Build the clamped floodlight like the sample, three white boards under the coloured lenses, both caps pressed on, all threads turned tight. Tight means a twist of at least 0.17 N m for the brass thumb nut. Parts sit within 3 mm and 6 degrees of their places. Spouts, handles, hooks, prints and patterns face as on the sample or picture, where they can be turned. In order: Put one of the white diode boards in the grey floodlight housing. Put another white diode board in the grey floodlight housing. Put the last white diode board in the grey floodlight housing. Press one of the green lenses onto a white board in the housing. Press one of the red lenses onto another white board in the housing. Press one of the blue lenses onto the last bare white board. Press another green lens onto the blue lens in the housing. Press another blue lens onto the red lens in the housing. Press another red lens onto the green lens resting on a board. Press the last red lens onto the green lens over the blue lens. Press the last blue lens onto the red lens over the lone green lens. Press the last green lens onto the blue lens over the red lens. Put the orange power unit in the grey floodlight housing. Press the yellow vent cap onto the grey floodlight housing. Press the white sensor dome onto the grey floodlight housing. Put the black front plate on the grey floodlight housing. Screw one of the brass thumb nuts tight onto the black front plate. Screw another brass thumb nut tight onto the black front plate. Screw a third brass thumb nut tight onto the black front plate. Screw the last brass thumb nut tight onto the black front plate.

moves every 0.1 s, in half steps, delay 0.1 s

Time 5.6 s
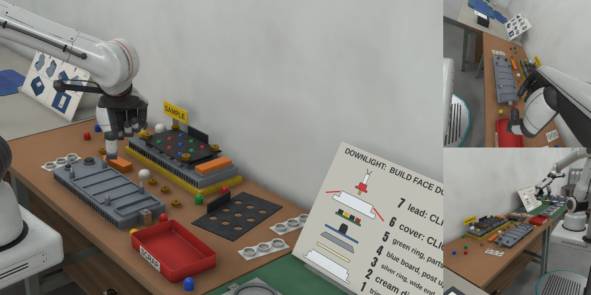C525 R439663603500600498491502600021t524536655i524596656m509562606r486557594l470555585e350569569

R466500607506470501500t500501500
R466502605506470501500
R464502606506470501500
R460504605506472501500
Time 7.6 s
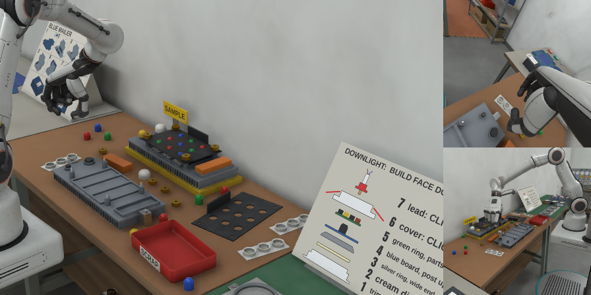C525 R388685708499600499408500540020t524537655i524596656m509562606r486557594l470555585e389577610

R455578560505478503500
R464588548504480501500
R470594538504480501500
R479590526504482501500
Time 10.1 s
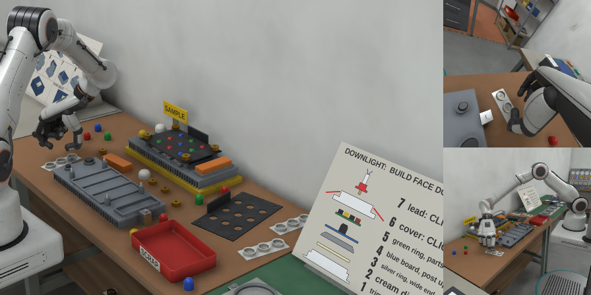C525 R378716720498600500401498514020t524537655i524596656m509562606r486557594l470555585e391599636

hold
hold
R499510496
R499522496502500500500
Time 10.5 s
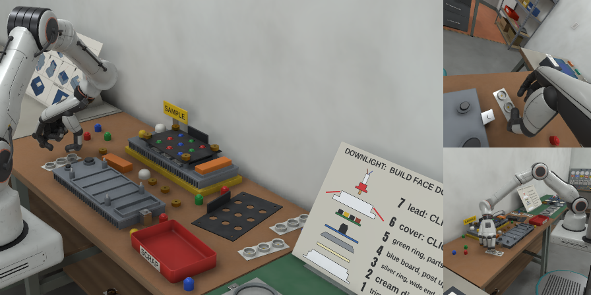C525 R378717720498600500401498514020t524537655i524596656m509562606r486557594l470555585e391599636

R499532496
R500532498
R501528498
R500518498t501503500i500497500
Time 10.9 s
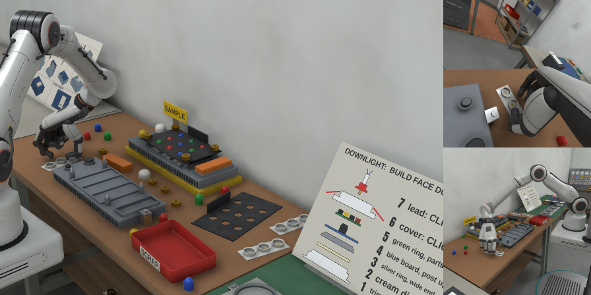C525 R378724720498600501401498514020t524537655i524596656m509562606r486557594l470555585e391602638

R499510496t501505500i500495500
R499506496
Rt500499500i501495500
Ri501496500
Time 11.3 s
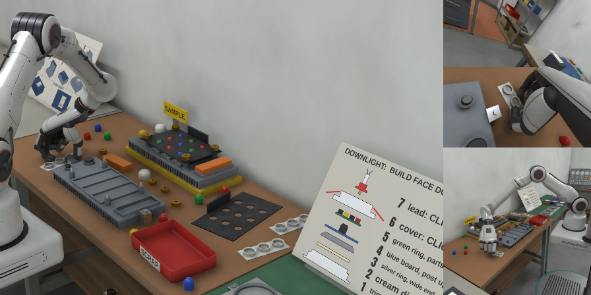C525 R378726720498600501401498514014t524541654i525591656m509562605r486557594l470555585e392603639

Ri500496500
Rt500499500i500501500
Rt500506499i500496499m500500498r500500498l500500498
Rt501512497i502490496m500499495r500500496l500500496
Rt501516495i502486494r500500496l501500496
Rm500500495r500500496l501501496
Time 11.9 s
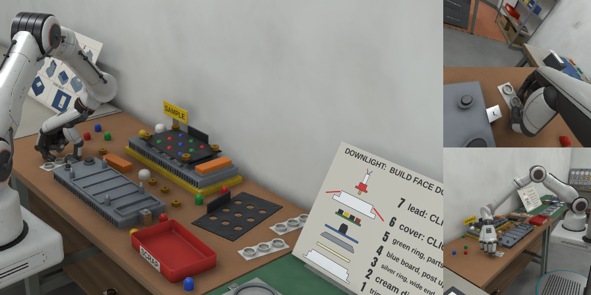C525 R378726720498600501401498515012t524541653i525588655m509562603r486557592l470555583e392603639

Rt502516495i503486494m500500495r500500496l501501496
Rr500500496
Rm500500496r500501496l500501497
R499494496i502485494m500500496r500501496l500501497
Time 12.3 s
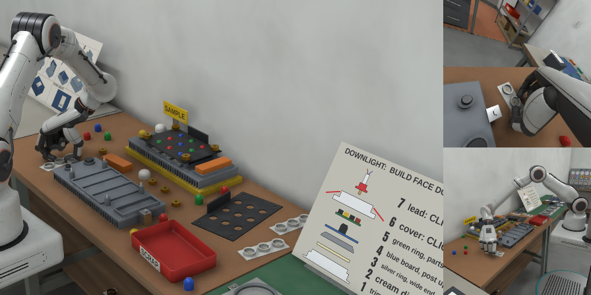C525 R378726720498600501401498515010t524543654i526587655m509561597r486557587l470556578e392603639

R501480496
R504456493t501513495i501487494m500500496r499501496l500501497
R509436487500502500500t501509496i501491496m500501496l500501497
R524424472500504500500t501507497i501493497r499501497
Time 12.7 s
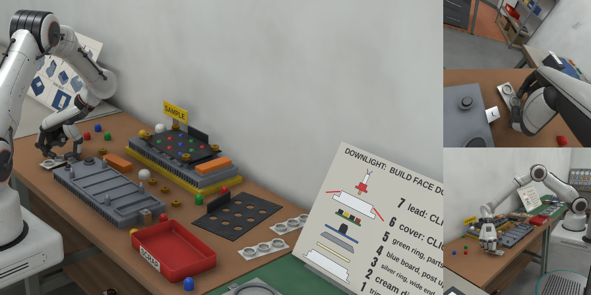C525 R379722719499600501401498514010t524542655i525587656m509561593r486558583l470558575e391600637

R538424454500506500500t501509496i502492496m500502498r500502498l500501499
R551436438498508500500t500507497i501493497m500502499l500501499
R559450430498508500500t501509496i502492496r500502499
R564466425498506500500t501511496i502490496r499502499
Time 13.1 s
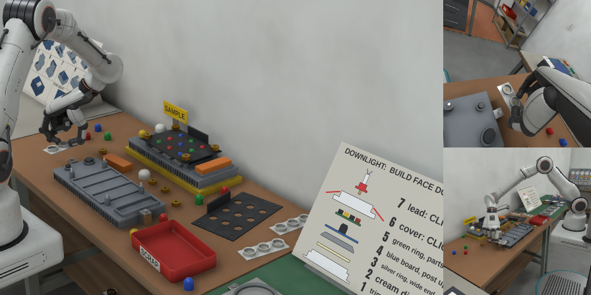C525 R386707710499600502402498519011t524542654i525587656m509563589r486560580l469559572e393589626

R567476422498506499500t501512495i502489495
R569486419496508499500t502514495i502487494
R569492419496508501500t502516494i502486493
R569496419498506500500
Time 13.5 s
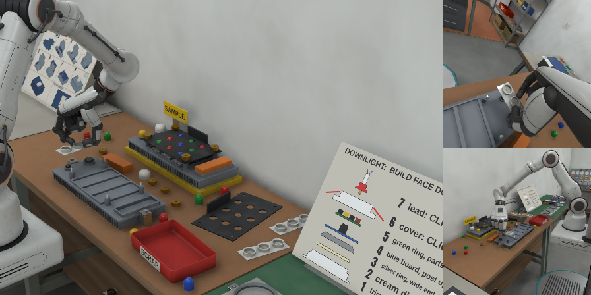C525 R401701694499600502403498525011t524542654i525587656m509564589r485561579l469560572e396581614

R568502417498506499500t502517493i503484493
R567514420496506499500
R562526425496506499500
R549540441498504499500
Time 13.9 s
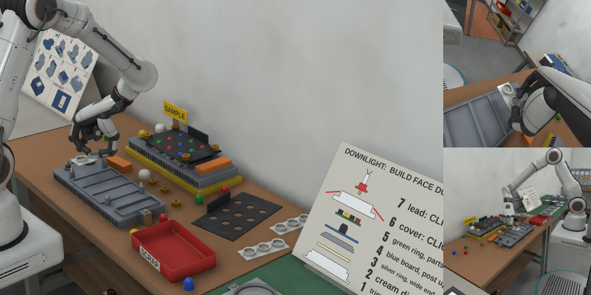C525 R415702677498600502405498530011t524543655i525587656m509564589r485561579l469560572e400578605

R532548461498504499500
R516544480
R504528491
R499512496
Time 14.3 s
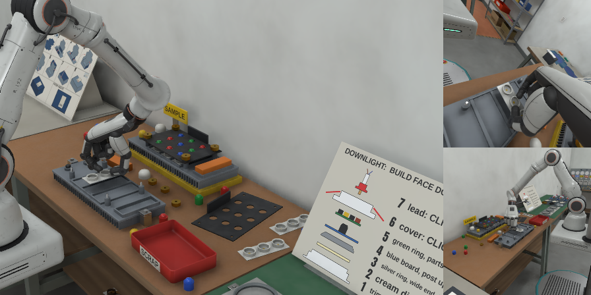C525 R423711668498600501406498533011t524542655i525587656m509564589r485561579l469560572e406580605

Rt501516494i502485493
R500498498t501511496i502490496m500500499
Rt501508497i502492497
Ri501492497
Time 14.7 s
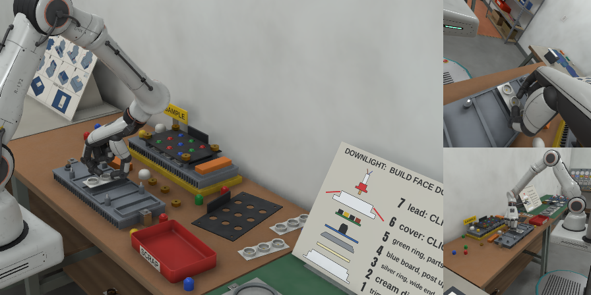C525 R423713668499600500405499533011t524542655i525587656m509564589r485561579l469560572e406580605

R500502498
R500504498m500500501
R500506498
R500508498
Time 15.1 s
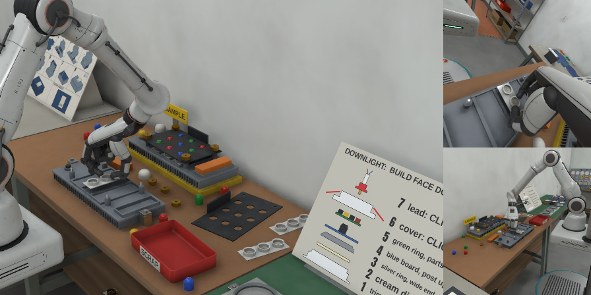C525 R423714668499600500405499533011t524542655i525587657m509564588r485561579l469560572e406581606

R500510498
R500510498
R500508498
R500506498
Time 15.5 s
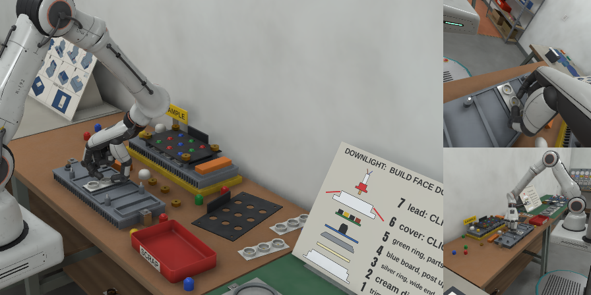C525 R423716668499600500405499532011t524542655i525587657m509564589r485561579l469560572e407582607

R500508498
R499508496
hold
Rt501510497i502490496
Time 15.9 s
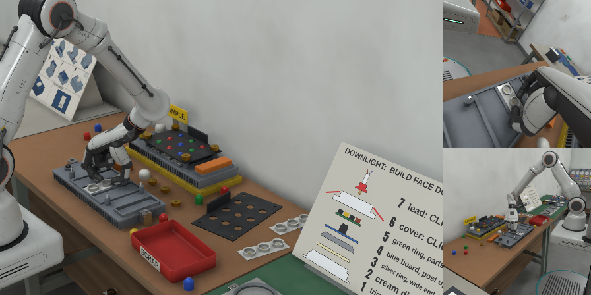C525 R423718668499600501405499533011t524542655i525587657m509564589r485561579l469560572e408582607

R500502498t501512496i502489495
Rt501513495i502487494
Rt501511496i502490495
Rt500504499i500497499
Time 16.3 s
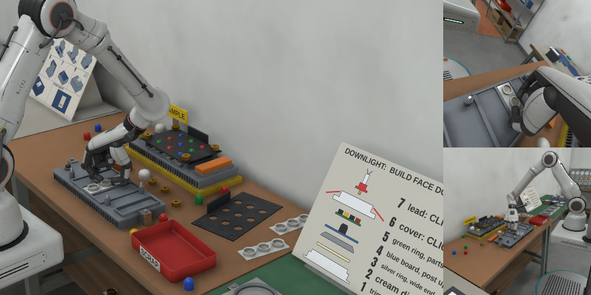C525 R423718668499600501405499533011t524542655i525587656m509564589r485561579l469560572e408582608

R501500498t500499500i500501500
Rt500498500i500502500
R500498498t500497500i500502500
R500490498t500497500i500502500
R501480496500502500500i500502500
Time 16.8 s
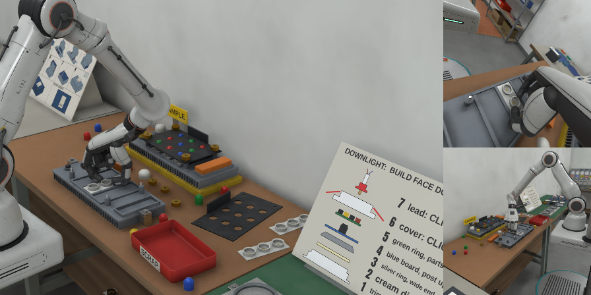C525 R423718668499600501405499533014t524540655i525589657m509564589r485561579l469560572e408582607

R514460488500508500500t500495500i499507500m500498507r500499502l500499502
R532446478500512500500t500498500m500497510r500497509l501497507
R556450462500518500500m500498512r500498507l501498505
R576464449500524500500m500500509r501496507l501498508
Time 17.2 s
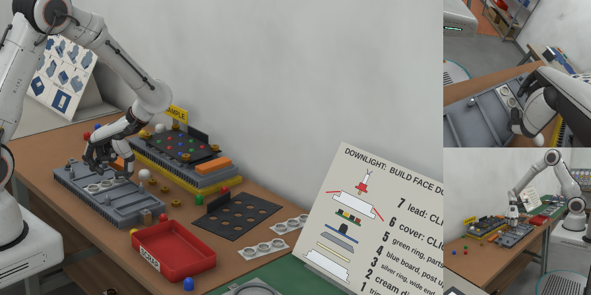C525 R426710666499600501407499537020t524536655i524595657m509562595r485559582l468558574e406579602

R587478442500526500500m500501506r501497505l501499506
R590488439500528500500r500498505l501499506
R592494438498530500500m500500502r500500503
R592496438498530500500r500501502
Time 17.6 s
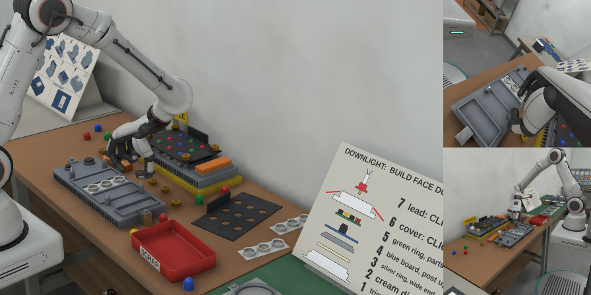C525 R444705654499600502416498555021t524537655i524596657m509562604r486556590l469556583e410577594

R592498438498530499500r500501502
R592500438498532499500
R588500439500532498500
R592500438500534498500
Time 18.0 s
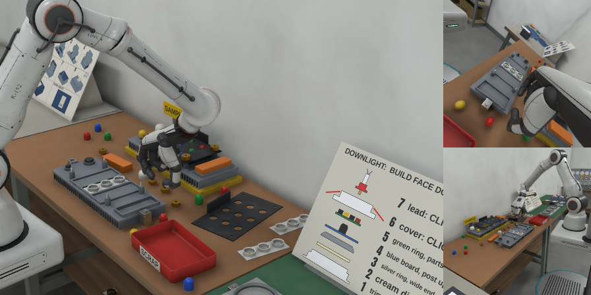C525 R464704641498600501432498573021t524537655i524596657m509562605r486557593l470556584e417579587

R592498438500534498500
R588500439497532497500
R590500439497534497500
R591500441500534498500
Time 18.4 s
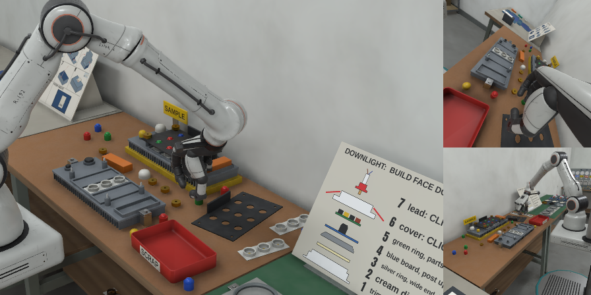C525 R484704628498600502452498588021t524537655i524596657m509562605r486557593l470556584e424582581

R589500441500532498500
R588500439499530496500
R589502441499530496500
R589508441499528496500
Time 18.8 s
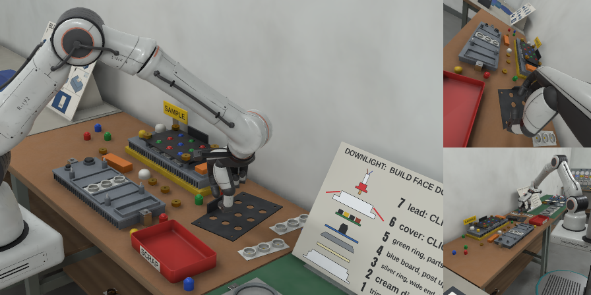C525 R504704615499600502475498597021t524537655i524596657m509562605r486557593l470556584e432587574

R587516442500526498500
R581524445500526498500
R566538457499522496500
R546546470497516497500
